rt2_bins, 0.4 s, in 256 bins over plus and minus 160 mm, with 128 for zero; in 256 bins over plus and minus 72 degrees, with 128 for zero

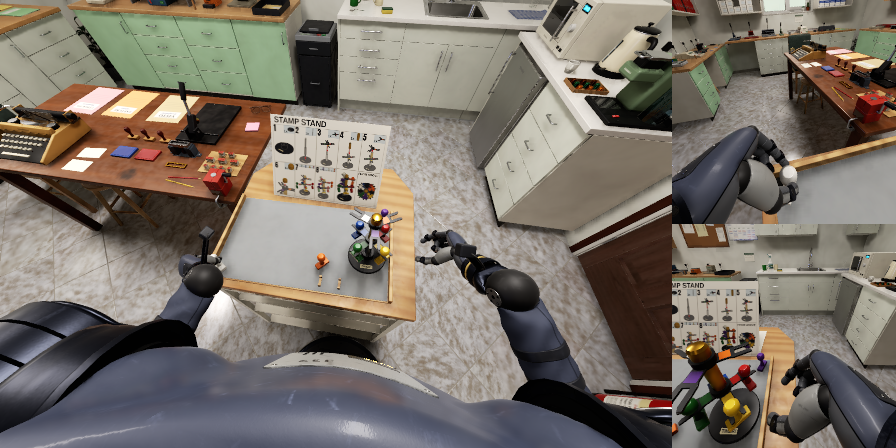R 411 -179 185, 18 57 -80, 96 -29 1, 26, tips 15 19 124, 15 76 126, 6 44 74, -10 40 66, -21 40 59. L 342 421 92, 52 4 -85, 6 -100 0, 12, tips 15 -26 124, 15 -63 125, 6 -44 71, -10 -40 63, -21 -39 56. Base. Head 8 57. Camera 119 10 716, 54 8 -84, 14 -99 0

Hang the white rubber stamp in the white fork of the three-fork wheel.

0 128 128 128 128 128 128 186 128 128 128 128 128 128 128 128 128 128 128 128 128 128 128 152 78 152 128 128 102 255 129 129 129 128 128 128 128 128 125 128 128 126 128 127 126 128 128 128 128 128
